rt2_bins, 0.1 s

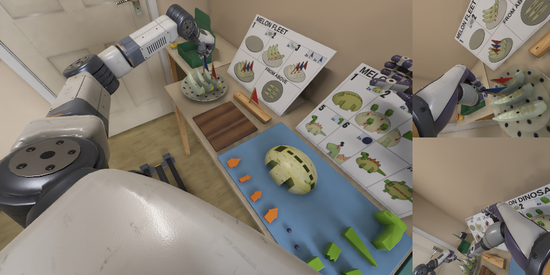R 601 -141 350, 30 95 -4, 95 -30 3, 96, tips 15 -12 123, 21 106 124, 4 106 125, -13 107 122, -28 104 102. L 709 417 175, 23 24 -94, -92 38 -12, 0, tips 15 -37 124, 17 -52 126, 6 -44 72, -10 -40 64, -22 -40 58. Base. Camera 111 38 558, 48 30 -83, 53 -85 0

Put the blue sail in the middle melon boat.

0 128 128 128 128 128 128 0 128 128 128 128 128 128 128 128 128 128 128 128 128 128 128 128 129 123 128 128 128 255 128 128 128 128 128 128 128 128 128 128 128 128 128 128 128 128 128 128
